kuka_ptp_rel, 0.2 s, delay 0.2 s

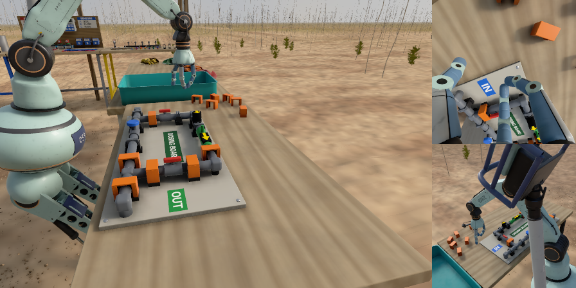R joints -13 24 96 -3 51 68, 485 110 948, 0 -1 -100, 60 -80 1, 49, tips 0 -79 147, 8 5 147, -8 5 147. Torso joints 251. Base. Camera 373 -1011 1197, 20 88 -43, 98 -22 -1

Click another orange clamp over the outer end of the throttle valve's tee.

PTP_REL {A1 -2.69, A2 6.83, A3 -11.09, A4 -0.43, A5 4.37, A6 -4.75}
